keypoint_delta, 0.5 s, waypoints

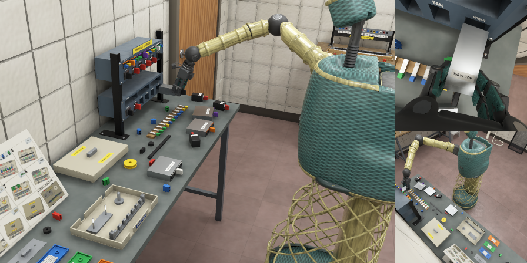R -82 848 2138, -34 93 13, 34 0 94, 54. Base. Camera 1851, 2 46 89, 100 -4 0

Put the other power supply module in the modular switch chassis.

R479501507503499520490499483 B500500500
